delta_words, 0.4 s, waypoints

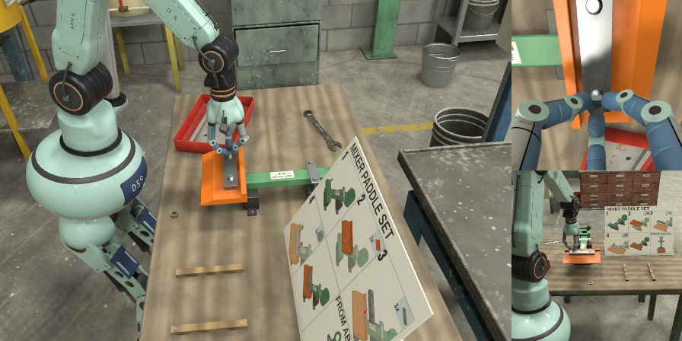R -98 650 918, 0 100 0, -89 0 46, 13, tips 0 -15 146, 13 7 146, -13 7 146. Base. Camera 783, -3 62 78, 100 4 0

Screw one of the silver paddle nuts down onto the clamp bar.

R down 7 close 13t500512494i484491490m515492491
